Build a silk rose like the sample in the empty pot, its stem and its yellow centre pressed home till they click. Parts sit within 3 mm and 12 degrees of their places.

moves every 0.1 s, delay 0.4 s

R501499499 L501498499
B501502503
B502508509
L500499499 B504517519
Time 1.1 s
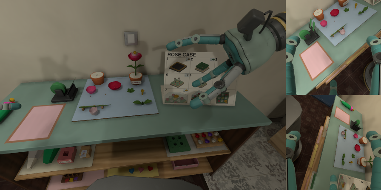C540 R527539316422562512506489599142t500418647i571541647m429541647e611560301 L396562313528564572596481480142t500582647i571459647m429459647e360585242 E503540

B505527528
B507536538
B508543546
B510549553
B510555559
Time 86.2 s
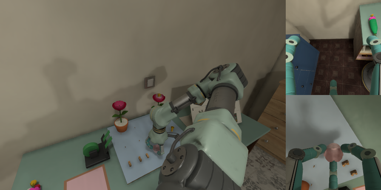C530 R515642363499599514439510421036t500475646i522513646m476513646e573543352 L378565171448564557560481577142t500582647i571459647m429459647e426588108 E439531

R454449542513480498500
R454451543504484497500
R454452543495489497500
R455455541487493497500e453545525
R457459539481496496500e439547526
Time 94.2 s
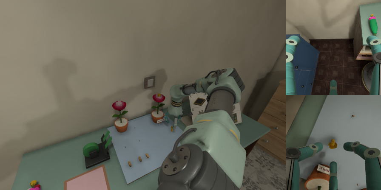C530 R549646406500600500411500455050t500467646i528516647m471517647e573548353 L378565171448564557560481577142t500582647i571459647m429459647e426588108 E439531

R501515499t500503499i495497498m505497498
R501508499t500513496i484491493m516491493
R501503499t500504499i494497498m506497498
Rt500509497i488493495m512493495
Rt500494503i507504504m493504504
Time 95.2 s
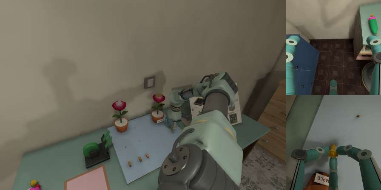C530 R549654407500600500411500455023t500479646i516509645m484509645e570552355 L378565171448564557560481577142t500582647i571459647m429459647e426588108 E439531

Rt500502500m501499500
hold
hold
hold
Rt500502500i499500500m501499500
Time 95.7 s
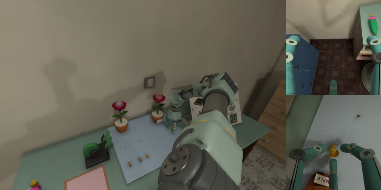C530 R549655406500600500411500455033t500475647i521512647m479512646e570552355 L378565171448564557560481577142t500582647i571459647m429459647e426588107 E439531

Rt500506500i496497500m505497500
hold
Rt500505500i496497500m505497500
Rt500503499i498499499m503499499
Rt500503499i498499499m503499499
Ri497499499
R501496499m503498499
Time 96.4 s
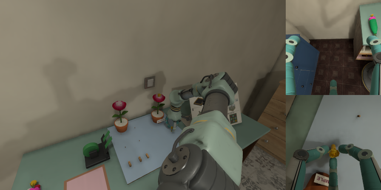C530 R549655406500600500411500455022t500482647i517510647m483509647e570552355 L378565171448564557560481577142t500582647i571459647m429459647e426588108 E439531

R501492499
R499484498
R496477497
R484468494500499500500
R469460491500498500500
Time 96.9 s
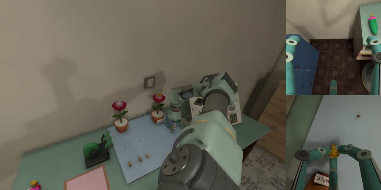C530 R549654406500600500411500455020t500483647i517510646m484509647e570552355 L378565171448564557560481577142t500582647i571459647m429459647e426588107 E439531

R454454488500496500500
R444450488500494500500
R438448490500493500500
R436448492499492500500
R435449495499492500500
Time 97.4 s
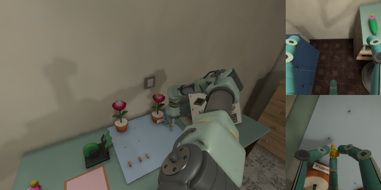C530 R541642404500600500411500453020t500483647i517510647m484509647e572547353 L378565171448564556560481577142t500582647i571459647m429459647e426588108 E439531

R435449497499493500500
R434450499500494501500
R434451502500494501500
R433453505e440543526
R433454508500497500500e428535525
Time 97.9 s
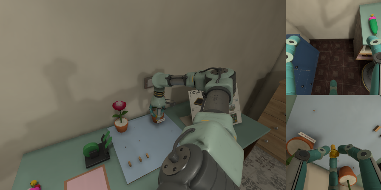C530 R516623402500600499416499445020t500483647i517510647m484509647e567550356 L378565171448564556560481577142t500582647i571459647m429459647e426588108 E439531

R431456511
R429458514e414501519
R429465517e415488513
R430474521e412483507
R442488519
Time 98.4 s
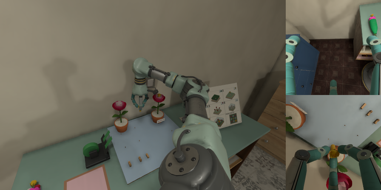C530 R490605404499600498419498441020t500483647i517510646m484509647e545564365 L378565171448564556560481577142t500582647i571459647m429459647e426588107 E439531

R460503513
R478512507
R491512503
hold
hold
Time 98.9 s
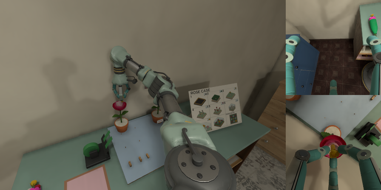C530 R465597411500600498420498441020t500483647i517510646m484509647e516561368 L379566171448564557560481577142t500582647i571459647m429459647e427588108 E439531

hold
hold
R501500499500500501500
R504503499498500503500
R508507499496500506500
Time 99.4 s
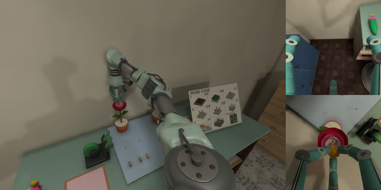C530 R462601412499600498420499441020t500483647i517510646m484509647e512563368 L379566171448564557560481577142t500582647i571459647m429459647e427588107 E439531

R508509500496500506500
R505509500
R501509500
R499507500i498498499m502499499
R498505499
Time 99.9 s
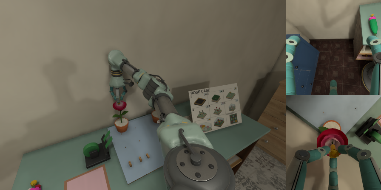C530 R464603412495600495420493441020t500483647i517510646m484509647e515564368 L379566171448564557560481577142t500582647i571459647m429459647e427588108 E439531

hold
hold
hold
hold
hold
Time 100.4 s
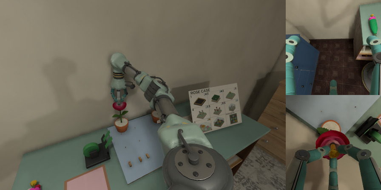C530 R463606412494600494420492441020t500483647i517509646m484509647e515566368 L379566171448564557560481577142t500582647i571459647m429459647e427588107 E439531

Rt500501500i499499500m501500500
Rt500499500i499500500m500500501
Rt500498500i501501500m499501500
Rt500497500i503501500m497502500
Rt500496500i503502500
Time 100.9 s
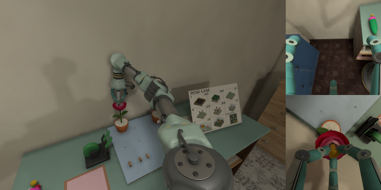C530 R463606412494600494420492441020t500483647i517509647m484509647e515566368 L378566171448564557560481577142t500582647i571459647m429459647e427588108 E439531

Ri502501500m497502500
Ri500500499m497502500
Rt500498501i499500500
R501496499t500498501m497502501
R501490499502500498500t500498501m497502501
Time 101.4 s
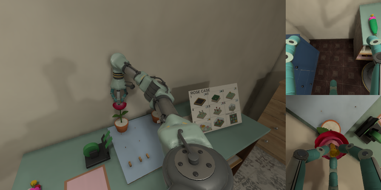C530 R463606412494600494420492441025t500481646i520511647m483510646e515566368 L379566171448564557560481577142t500582647i571459647m429459647e427588107 E439531

R501485499503500496500t500497500
R500484498505500495500t500499500m501500500
R500487497505500495500
R500491497
R501495498502500498500
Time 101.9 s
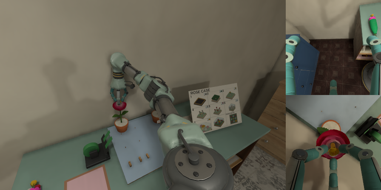C530 R463604412495600496420494441029t500478647i519511647m480512647e515565368 L379566171448564557560481577142t500582647i571459647m429459647e427588107 E439531

hold
hold
hold
Rt500505500i496498500m503498500
Rt500506500i495498500m504497500
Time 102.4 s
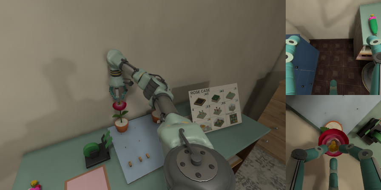C530 R463601412500600500420500440028t500478647i519511647m481511647e514563368 L379566171448564557560481577142t500582647i571459647m429459647e427588107 E439531

Rt500506500i495497500m504497500
Rt500506500i495497500m504497500
Rt500506500i495497500m504498500
Rt500506500i495497500m505498500
Rt500506500i495497500m505498500
Rt500506500i495497500m505497500
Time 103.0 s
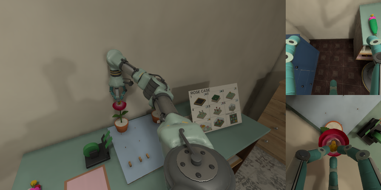C530 R463601412500600500420500440016t500485647i514508647m485508647e514563368 L379566171448564557560481577142t500582647i571459647m429459647e427588107 E439531

Rt500506500i495497500m505497500
Ri495497500m505497500
R501499499t500503499i496497499m505497499
R501502499t500506497i493496496m506496497
R501505499t500505497i494496496m504497497
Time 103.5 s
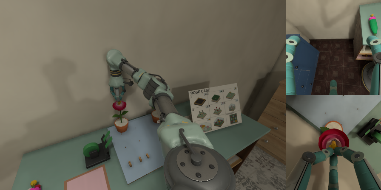C530 R463601412500600500420500440001t500493647i508505648m492505647e514563368 L379566171448564557560481577142t500582647i571459647m429459647e427588107 E439531

R501507499m505497497
R501507499t500505497i493496496
R501507499t500509496i490494494m509495495
R501509500
hold
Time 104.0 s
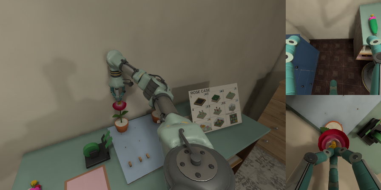C530 R463602412500600500420500440000t500494648i506504648m493504647e514564368 L379566171448564557560481577142t500582647i571459647m429459647e427588107 E439531

hold
hold
hold
R501498501t500504498i494495496m504496497
R504488500500500500500t500485501i511505500m489505500
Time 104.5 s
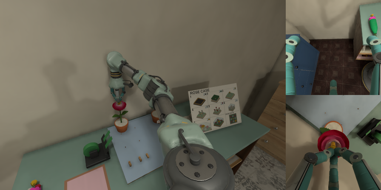C530 R463603413499600501420500440000t500495647i506505648m493505647e514565369 L378566172448564557560480577142t500582647i571459647m429459647e426589109 E439531

R519481498504500502500t500467501i529515500m471516500
R539478495510500504500t500465500i534519500m466519500
R559483491516500507500t500471498i527515499
R570490488521501510500
R573496487523500511500m495503499
R569498488523500510500
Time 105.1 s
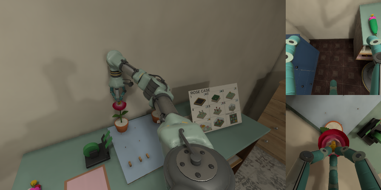C530 R465600412499600502420501440035t500473649i521512648m478513648e521563368 L378566171448564556560481577142t500582647i571459647m429459647e427588107 E439531

R558499489519499508500
R545499490514499506500
R529500492
hold
R507499498501499501500
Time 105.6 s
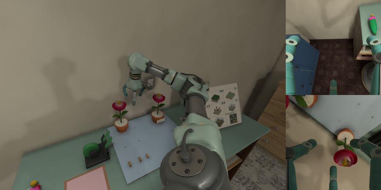C530 R490597409487595530418507443079t500452646i542524647m459524647e562555359 L378565171448564557560481577142t500582647i571459647m429459647e426588108 E439531

hold
hold
hold
hold
hold
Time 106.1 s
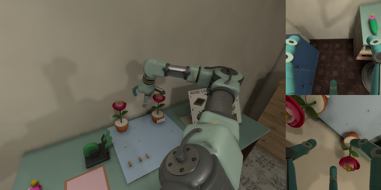C530 R500597408483591539419510442080t500452646i542524647m458524647e572547353 L378566172448564557560481577142t500582647i571459647m429459647e426588108 E439531

hold
hold
hold
hold
R501499499
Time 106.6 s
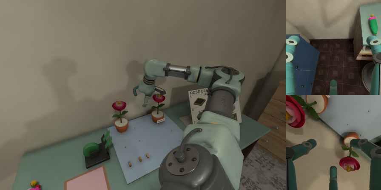C530 R500597408483591539419510442080t500452646i542524647m458524647e572547353 L378566171448564557560481577142t500582647i571459647m429459647e426588108 E439531

hold
hold
hold
hold
hold
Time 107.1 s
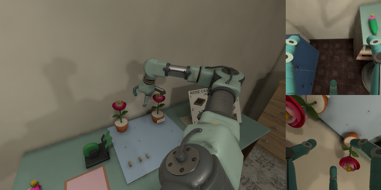C530 R500597408483591539419509442080t500452646i542524647m458524647e572547353 L378566171448564557560481577142t500582647i571459647m429459647e426588108 E439531

done
